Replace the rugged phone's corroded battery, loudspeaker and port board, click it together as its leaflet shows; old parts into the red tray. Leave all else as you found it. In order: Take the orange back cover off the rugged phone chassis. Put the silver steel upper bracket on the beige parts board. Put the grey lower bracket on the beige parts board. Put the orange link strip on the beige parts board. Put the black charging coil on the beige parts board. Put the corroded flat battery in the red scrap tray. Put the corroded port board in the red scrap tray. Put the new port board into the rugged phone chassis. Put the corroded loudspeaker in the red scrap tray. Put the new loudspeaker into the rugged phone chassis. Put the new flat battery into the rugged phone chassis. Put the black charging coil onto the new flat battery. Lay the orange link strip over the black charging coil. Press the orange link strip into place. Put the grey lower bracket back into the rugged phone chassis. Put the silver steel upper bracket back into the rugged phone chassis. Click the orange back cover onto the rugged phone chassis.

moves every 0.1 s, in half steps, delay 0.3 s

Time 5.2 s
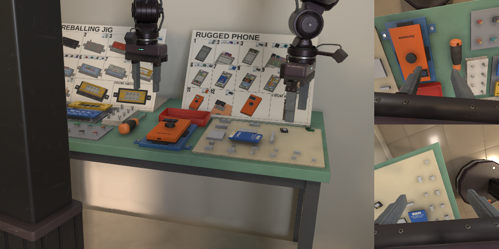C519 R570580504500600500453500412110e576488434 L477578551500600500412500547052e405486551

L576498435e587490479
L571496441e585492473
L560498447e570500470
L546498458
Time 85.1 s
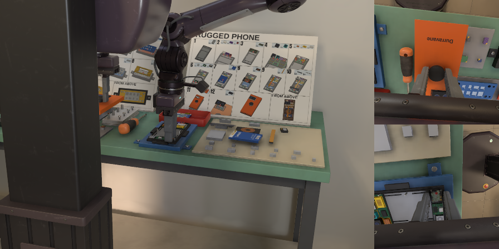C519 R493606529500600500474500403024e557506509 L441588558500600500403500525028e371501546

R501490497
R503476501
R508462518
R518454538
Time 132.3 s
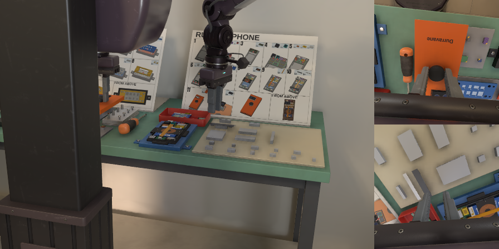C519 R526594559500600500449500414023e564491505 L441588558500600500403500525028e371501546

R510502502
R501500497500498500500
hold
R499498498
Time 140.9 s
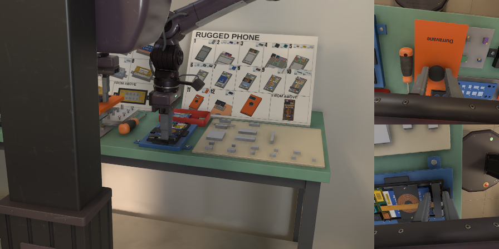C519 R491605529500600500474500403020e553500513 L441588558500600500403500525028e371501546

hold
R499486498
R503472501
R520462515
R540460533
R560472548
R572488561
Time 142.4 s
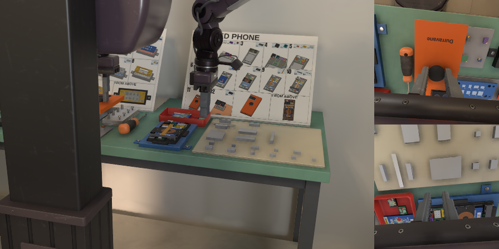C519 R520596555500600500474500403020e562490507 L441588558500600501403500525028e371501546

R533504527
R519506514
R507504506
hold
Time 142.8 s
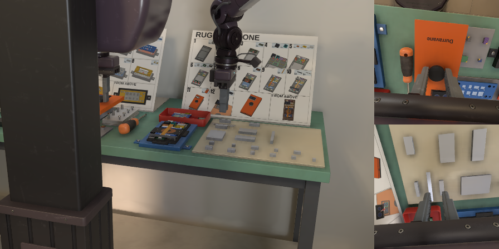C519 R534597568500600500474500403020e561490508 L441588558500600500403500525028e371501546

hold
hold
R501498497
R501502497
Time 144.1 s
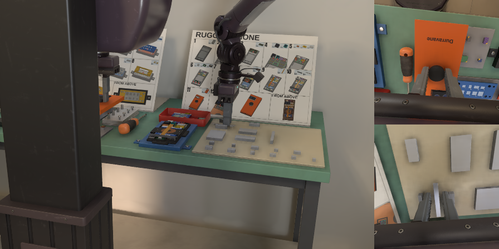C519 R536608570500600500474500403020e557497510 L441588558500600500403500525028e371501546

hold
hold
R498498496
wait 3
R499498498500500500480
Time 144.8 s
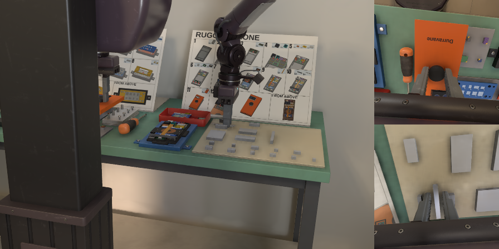C519 R536609569500600500474500403020e557498510 L441588558500600500403500525028e371501546

hold
hold
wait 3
R500492496
R500482496
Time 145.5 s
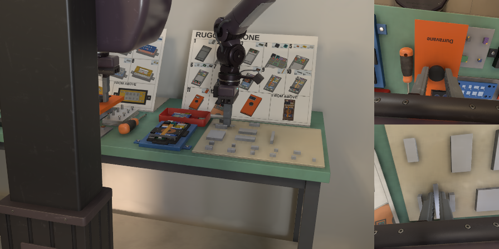C519 R536609570500600500474500403008e557498510 L441588558500600500403500525028e371501546

R496466495
R488450492e504468500
R466448486
R436458473
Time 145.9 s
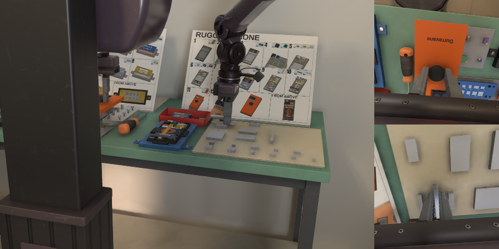C519 R536606569500600500474500403008e558497510 L441588558500600500403500525028e371501546

R416474467
R409486465
R408498463
R410502463
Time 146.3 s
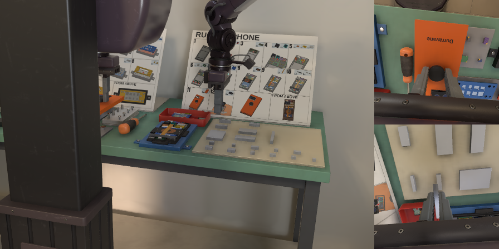C519 R526597565500600500474500403008e559491509 L441588558500600500403500525028e371501546

R419506468e465512524
R434514472e466512521
R455520482
R480522489
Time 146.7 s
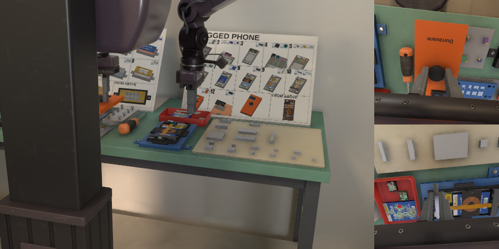C519 R506596558500600500474500403008e555492513 L441588558500600500403500525028e371501546

R496516495
R501508497
hold
R501498497
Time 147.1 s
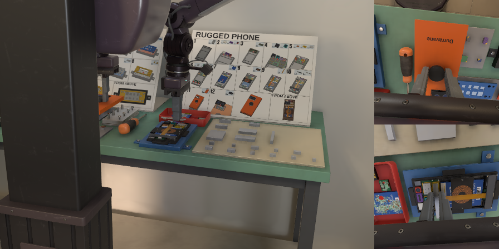C519 R497601555500600500474500403008e549495516 L441588558500600500403500525028e371501546

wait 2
R501506497
R501512497
R501512497
R499510498
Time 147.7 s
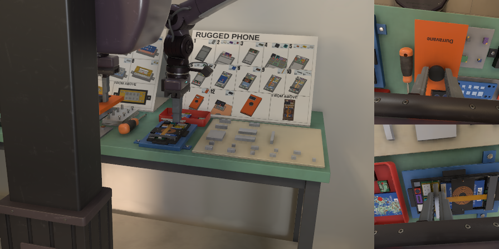C519 R497602555500600500474500403008e549496516 L441588558500600500403500525028e371501546

R499510498
R501510497
R501510497
R501514497
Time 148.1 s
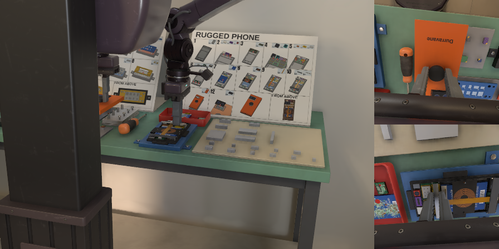C519 R498604555500600500474500403008e549498516 L441588558500600500403500525028e371501546

hold
R499510498
R501502497
R501496497
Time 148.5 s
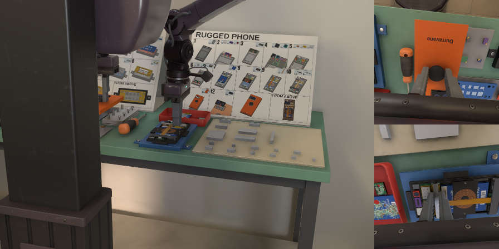C519 R498605555500600500474500403008e548498516 L441588557500600501403500525028e371501546

R501494497
hold
L500496496500500500500
R499494498
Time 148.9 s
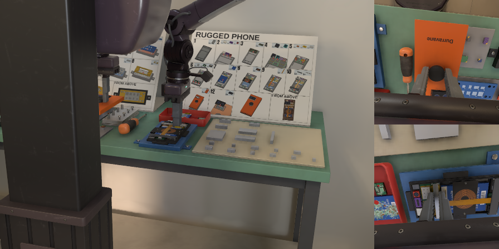C519 R498605555500600500474500403008e548498516 L441589558500600500403500525028e371501546

hold
hold
R501498497
hold
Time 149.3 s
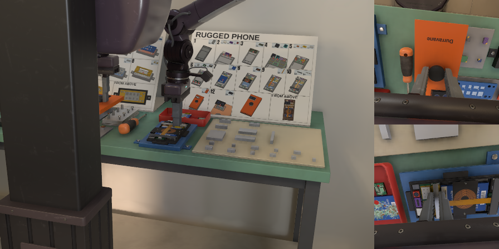C519 R498605555500600500474500403008e548498516 L441588558500600500403500525028e371501546

hold
hold
hold
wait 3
R501498497500500500510
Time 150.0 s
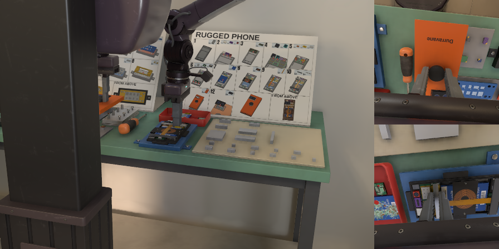C519 R498605555500600500474500403008e549498516 L441588558500600500403500525028e371501546

R501498497500500500505
hold
hold
R499500494
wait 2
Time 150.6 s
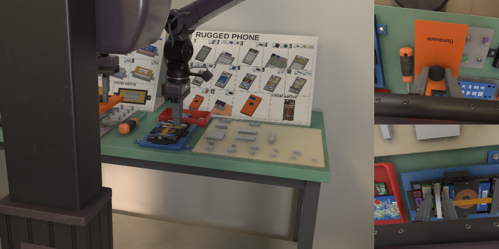C519 R498605555500600500474500403018e548498516 L441588558500600500403500525028e371501546

hold
hold
hold
hold
R501500497
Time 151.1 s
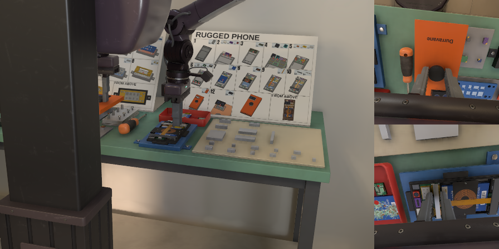C519 R498605555500600500474500403013e548498516 L441588558500600500403500525028e371501546

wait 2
R501496497
R501484497
R501468497 L503498497
R507450495 L518500492e522496510
R521438489 L539500490e539484520
R552446480 L565500485e567472530
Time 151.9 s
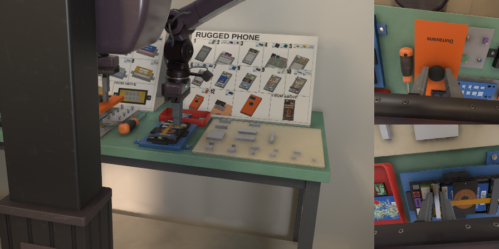C519 R498604555500600500474500403013e549498516 L441588558500600500403500525028e371501546

R578462469 L585502479e587480530
R593482462 L595502477e598484525
R596494461 L595504477e597492517
R593498462 L595502479e597504508
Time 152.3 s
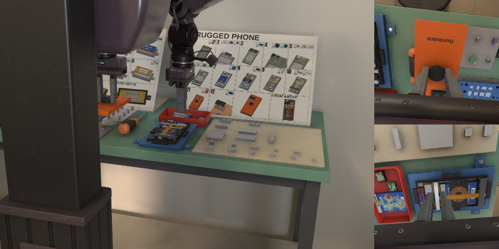C519 R503592553500600500474500403013e556491512 L449589556500600500403500525028e380498550

R587498465 L593502477e594510501
R576498469 L590504476e595514494
R562500473 L585508479e588514488
R542498482 L571516483e576516485
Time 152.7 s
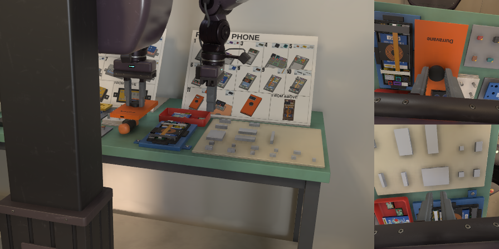C519 R524590545500600500474500403013e570488498 L470590552500600500403500525028e401496554

R526498489 L551524487e555516485
R510498493 L525524493
L504520498
L496512500
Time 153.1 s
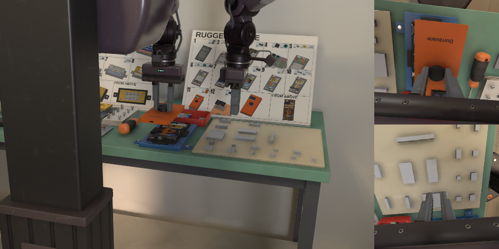C519 R538590540500600500474500403013e578487488 L489592547499600500403499525028e420499552

hold
hold
hold
hold
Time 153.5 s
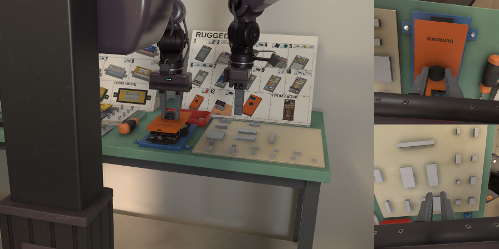C519 R540590539500600500474500403013e578486486 L493597547500600500403500525028e424502550

hold
R496498500
R494498501 L495498498
hold
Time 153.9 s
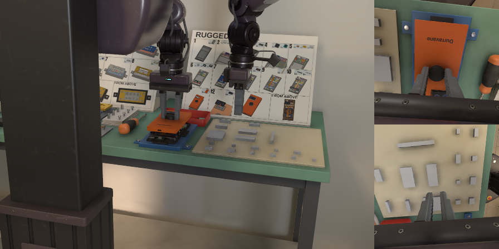C519 R540590539500600500474500403013e578487486 L493597547500600500403500525028e424502550

hold
hold
L499508498502500504500
L502516499501500508500
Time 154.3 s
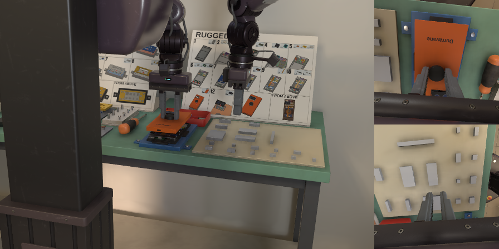C519 R539590539500600500474500403013e578487487 L492597547500600500403500525028e424502550

L501514497501500508500
L499508498
L496506500
hold
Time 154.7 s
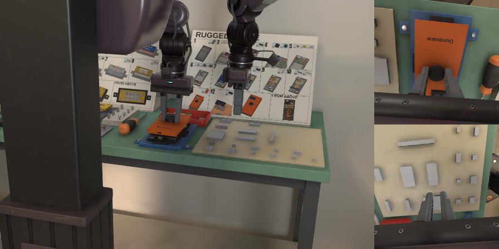C519 R539590539500600500474500403013e578487487 L493599547496600501403496525028e427503549

L493500499
L493500499
L495502498499500498500
L495502498500500496500
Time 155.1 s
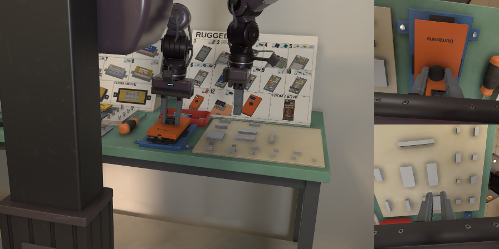C519 R539590539500600500474500403013e578487487 L493601547495600501403495525028e428503549

L496504500499500494500
L497506499498500494500
L497508499498500496500
L497506499
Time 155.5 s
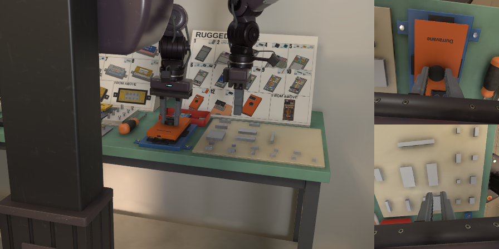C519 R540590539500600500474500403013e578487487 L492601547497600501403497525028e426504549

hold
L497502499
hold
hold
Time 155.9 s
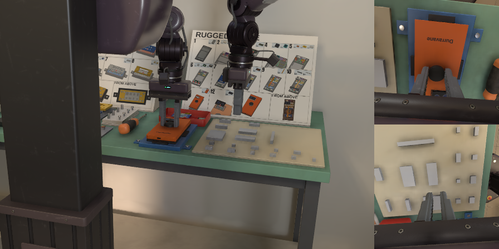C519 R539590539500600500474500403013e578487487 L492603547500600500403500525028e424505550

L497508499
L497514497
L497520497
L497524497
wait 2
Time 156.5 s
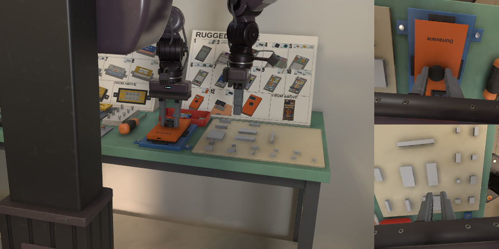C519 R539590539500600500474500403013e578487487 L492603547500600500403500525028e425505549

L497510499
L497498497
L497494497
hold
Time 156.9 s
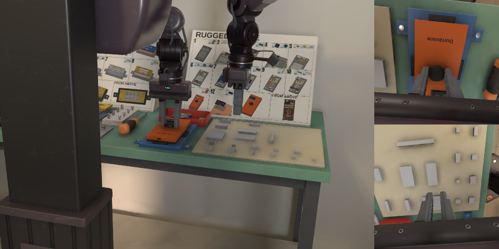C519 R539590539500600500474500403013e578487487 L492603547500600500403500525028e425505549

hold
hold
hold
hold
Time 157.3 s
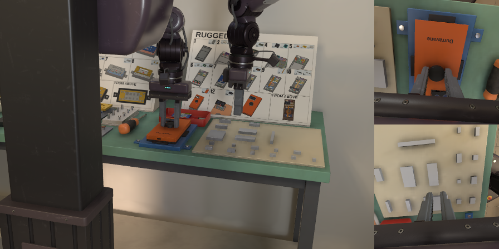C519 R540590540500600500474500403013e578487487 L492603547500600500403500525028e424505550

L497498497
hold
hold
hold
L497498499
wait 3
R497498499500500500539 L497498499500500500524
hold
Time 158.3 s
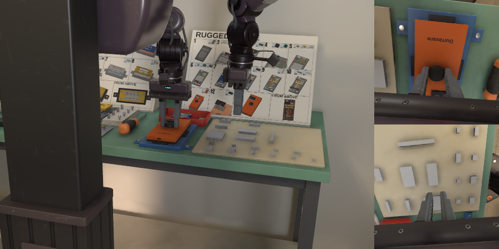C519 R539590539500600500474500403013e578487487 L492603547500600500403500525028e424505549

hold
hold
hold
hold
hold
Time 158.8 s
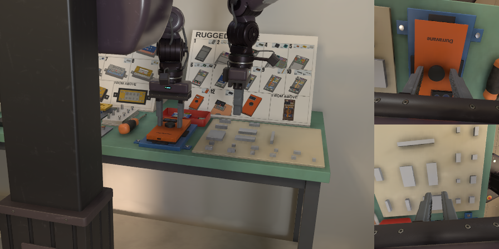C519 R539590539500600500474500403024e578487487 L492603547500600500403500525052e424505549

hold
L497496497
L497484497
L495466498
L488446497
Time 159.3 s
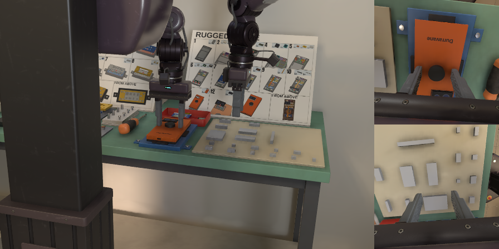C519 R539590539500600500474500403052e578487487 L492603547500600500403500525052e424505549

L474436496
L445444493
L417458490
L406472490e407512507
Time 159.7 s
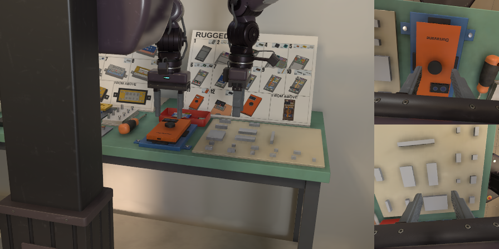C519 R539590539500600500474500403052e578487487 L491594546500600500403500525052e422502551

L406484488e410522499
L419492489e424512496
L437492490
L456494493
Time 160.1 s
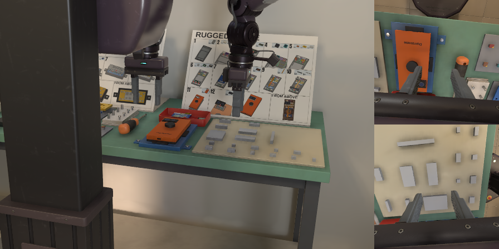C519 R539590539500600500474500403052e578487487 L474586545500600500403500525052e406500553

L472496495
L486498497e491492499
R499498498
hold
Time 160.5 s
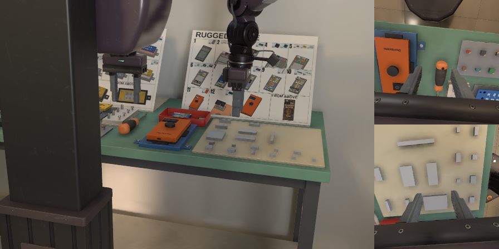C519 R539590539500600500474500403052e578487487 L461585543500600500403500525052e391501552

hold
hold
hold
hold
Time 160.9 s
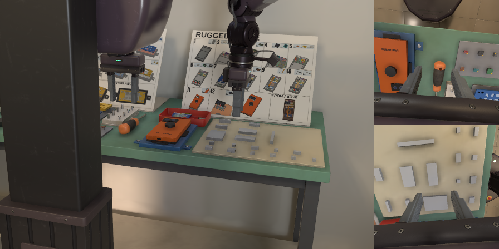C519 R539590539500600500474500403052e578486487 L460584543500600500403500525052e390500552

hold
hold
hold
hold
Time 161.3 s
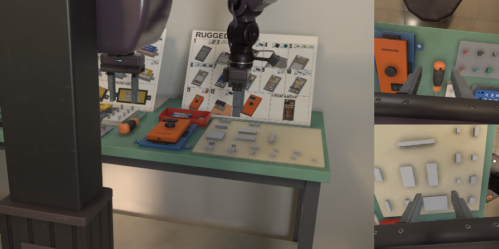C519 R539590539500600500474500403052e578486487 L460584543500600500403500525052e390500552

hold
hold
hold
hold
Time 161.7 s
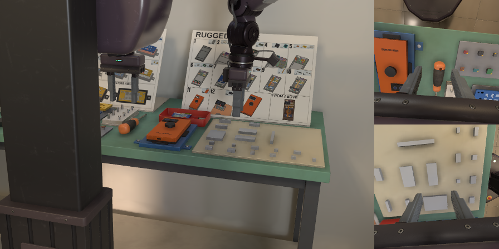C519 R539590539500600500474500403052e578486487 L460584543500600500403500525052e390500552

done
